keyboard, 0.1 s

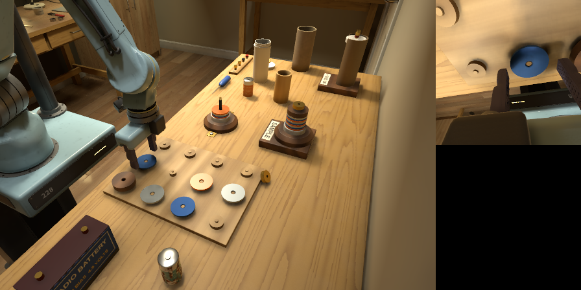R -168 429 522, 1 100 0, -45 0 -89, 58. Camera 473, -1 63 78, 100 2 0

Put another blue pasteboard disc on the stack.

> f3 x1
